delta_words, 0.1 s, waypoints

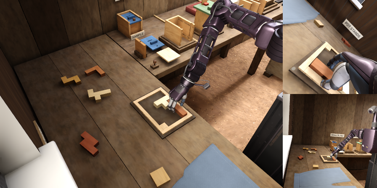R 155 762 657, 0 100 0, -81 0 -58, 42, tips 13 12 105, 20 66 105, 6 66 106, -8 34 51, -18 34 47. Base. Camera 795, -1 72 70, 100 1 0

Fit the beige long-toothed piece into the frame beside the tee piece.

R up 6 cw 1 open 1t500500500i500500500m500500500r500500503l501500502 B500500500
